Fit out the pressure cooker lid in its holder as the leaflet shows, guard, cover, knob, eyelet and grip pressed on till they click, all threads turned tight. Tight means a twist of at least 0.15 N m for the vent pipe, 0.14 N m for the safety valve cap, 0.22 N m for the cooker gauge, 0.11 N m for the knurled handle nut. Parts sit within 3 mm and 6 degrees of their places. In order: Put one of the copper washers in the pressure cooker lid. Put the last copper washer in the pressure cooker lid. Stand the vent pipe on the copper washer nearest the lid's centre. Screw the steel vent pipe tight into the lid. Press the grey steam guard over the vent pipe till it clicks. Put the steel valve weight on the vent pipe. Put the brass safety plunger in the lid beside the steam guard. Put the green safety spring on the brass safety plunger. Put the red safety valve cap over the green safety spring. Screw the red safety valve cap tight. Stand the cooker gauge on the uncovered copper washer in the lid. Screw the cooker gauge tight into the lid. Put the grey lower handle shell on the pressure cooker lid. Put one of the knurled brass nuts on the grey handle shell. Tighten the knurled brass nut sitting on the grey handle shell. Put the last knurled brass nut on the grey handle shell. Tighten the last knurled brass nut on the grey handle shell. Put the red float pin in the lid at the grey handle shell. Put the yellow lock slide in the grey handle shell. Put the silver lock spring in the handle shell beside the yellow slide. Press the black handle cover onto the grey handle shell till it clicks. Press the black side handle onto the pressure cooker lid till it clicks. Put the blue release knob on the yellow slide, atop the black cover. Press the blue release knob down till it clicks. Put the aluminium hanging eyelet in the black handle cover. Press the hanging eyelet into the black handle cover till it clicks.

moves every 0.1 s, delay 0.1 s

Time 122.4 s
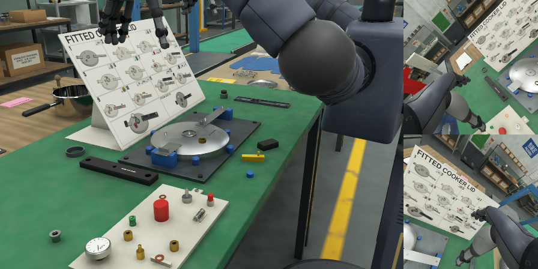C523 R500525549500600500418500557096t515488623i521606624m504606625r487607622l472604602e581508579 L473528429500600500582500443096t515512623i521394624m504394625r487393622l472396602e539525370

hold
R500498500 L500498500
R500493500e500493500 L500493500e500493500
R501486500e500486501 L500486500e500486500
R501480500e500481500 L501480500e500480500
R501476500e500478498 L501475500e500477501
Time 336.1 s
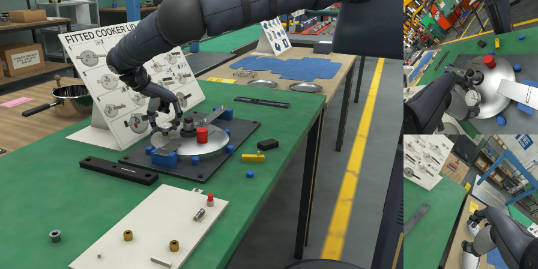C523 R595537627500600500418500557040t515519624i524575625m506574625r490540566l479539560e693496594 L475597492500600501411500455038t514481625i524428626m506428626r490458556l478458551e493519426

Lt500503500i500496500m500497500
Lt501505500i500495500m500494500r500500501l500500501
L500500500t501503500r500500503l500500503
Lr500501503l500501503
Lm500500499r500502507l501502505
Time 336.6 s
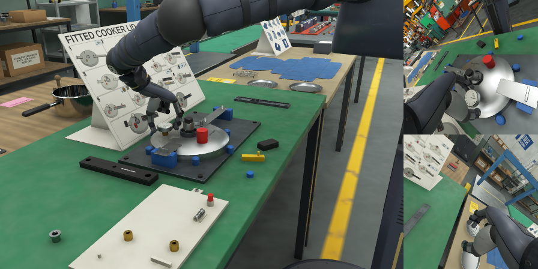C523 R595537627500600500418500557040t515519624i524575625m506574625r490540566l479539560e693496594 L475597492500600500411500455049t515486625i524422626m506421626r490458558l478459553e493519426

L500500501t500499500l500501503
L500500502r500500504l500500503
Lr500500502l500500502
Lr500500502
hold
L501499500500499500500l501500501
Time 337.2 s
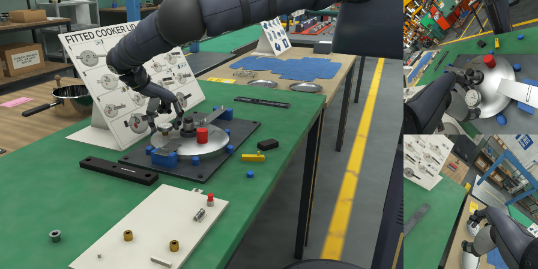C523 R595537627500600500418500557040t515519624i524575625m506574625r490540566l479539560e693496594 L475598493500600500411500455048t515485625i524421626m506422625r490460565l478460558e493519427

L501500500500484500500
L500500500500462500500
L500500498500450500500l500501501e509491457
L500499498500448500500
L500499499501455500500
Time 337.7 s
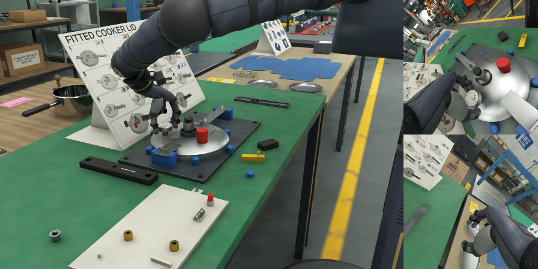C523 R595537627500600500418500557040t515519624i524575625m506574625r490540566l479539560e693497594 L475598493499600499441499419048t515485625i524421626m506422625r490460566l479460559e496517415

L500499501501466500500e505483481
L500499501501473500500e499476493
L499499501500474501500
L500500499500476500500e497480502
L501500499501480500500
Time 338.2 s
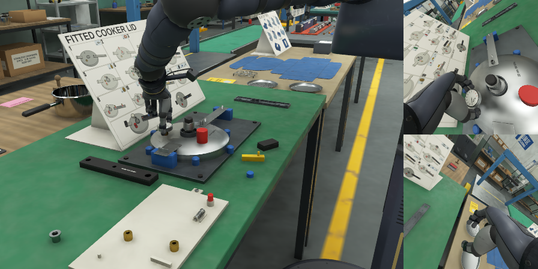C523 R595537627500600500418500557040t515519624i524575625m506574625r490540566l479539560e693497594 L475597493499600499504499400048t515485625i524421626m506422625r490460566l479461560e498507406

L501500500500482500500
L501500501500482499500
L500500500500482500500
L500500499500482500500
L499500499500476500500
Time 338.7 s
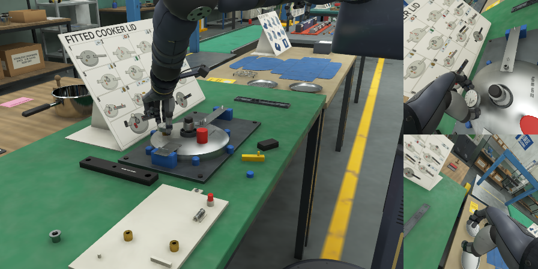C523 R595537627500600500418500557040t515519624i524575625m506574625r490540566l479539560e693497594 L475598493500600499539499408048t515485625i524421626m506422625r490460566l479461560e498506405

L499500500500468500500
L499499500500462501500
L500499501500456501500e495515516
L500500501500451500500
L500500501500448500500
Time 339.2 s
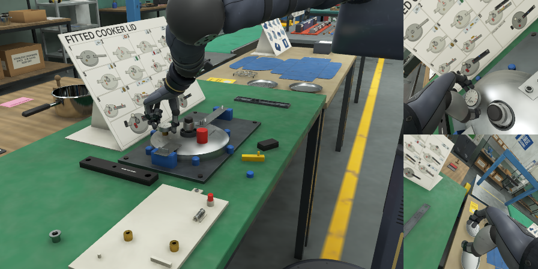C523 R595537627500600500418500557040t515519624i524575625m506574625r490540566l479539560e693497594 L475597492500600500586500450048t515485625i524421626m506422625r490460566l479461560e499515406

L500501500499447500500e492521541
L500501500499447500500
L500500500499447500500e497520543
L501500500499447499500
L502501500499450499500t500496500i500504500m500503500e502516537
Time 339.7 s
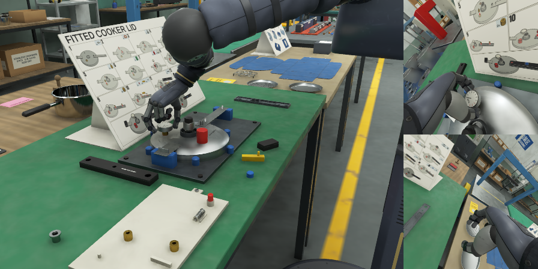C523 R595537627500600500418500557040t515519624i524575625m506574625r490540566l479539560e693497594 L475597492499600501589500546048t515485625i524421626m506422625r490460566l479461560e496526426

L502501500499467499500t500495500i500506500m500505500
L501500500499487500500t500495500i500506500
L500500500499496500500t500495499i500507499m500505500
L500500500500498499500t500498500i499503500m500501500
Lt501489498i499506499m500504499r500500498l500500498
